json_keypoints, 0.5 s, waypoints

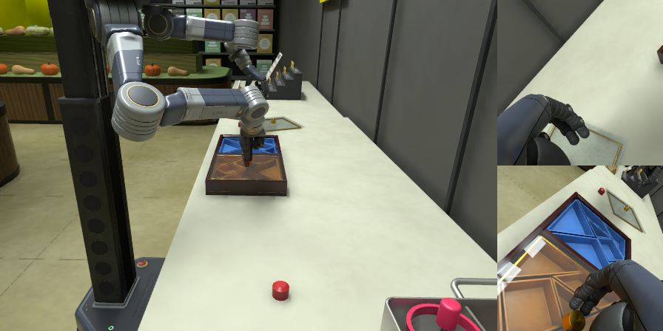R 397 -110 67, 0 7 -100, -2 100 7, 22, tips 15 27 124, 23 64 125, 5 65 125, -11 42 56, -22 42 51. L 419 454 155, -4 1 -100, -97 25 4, 36, tips 15 -22 125, 24 -72 125, 6 -72 125, -10 -41 66, -21 -39 60. Base. Camera 426 -1132 445, -2 93 -36, 100 3 1
{"right": {"points": [397.1, -118.1, 187.1, 397.7, -131.2, 65.9, 397.1, -88.9, 68.8], "thumb": [15.0, 27.1, 124.1], "index": [22.8, 64.0, 125.2], "middle": [5.5, 65.1, 125.1], "ring": [-10.5, 42.4, 56.1], "little": [-22.0, 41.7, 51.1]}, "left": {"points": [423.7, 453.3, 275.3, 391.9, 461.2, 156.6, 445.6, 447.1, 154.3], "thumb": [15.1, -21.5, 124.6], "index": [23.6, -72.0, 125.3], "middle": [6.2, -72.3, 125.1], "ring": [-9.8, -40.6, 65.9], "little": [-21.5, -38.6, 59.9]}, "base": [0.0, 0.0, 0.000]}

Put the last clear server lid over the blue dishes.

{"right": {"points": [397.0, -120.3, 204.0, 397.7, -140.2, 82.4, 396.8, -84.4, 86.1], "thumb": [15.0, 21.3, 124.2], "index": [23.9, 72.1, 125.4], "middle": [6.5, 72.3, 125.2], "ring": [-10.4, 40.5, 63.9], "little": [-21.1, 39.7, 57.7]}, "left": {"points": [486.9, 546.8, 206.8, 465.5, 540.0, 85.7, 518.6, 557.2, 88.2], "thumb": [15.2, -21.2, 124.6], "index": [23.6, -71.9, 125.2], "middle": [6.2, -72.5, 125.1], "ring": [-9.9, -40.7, 64.1], "little": [-21.3, -38.6, 60.0]}, "base": [0.2, 0.5, 0.000]}
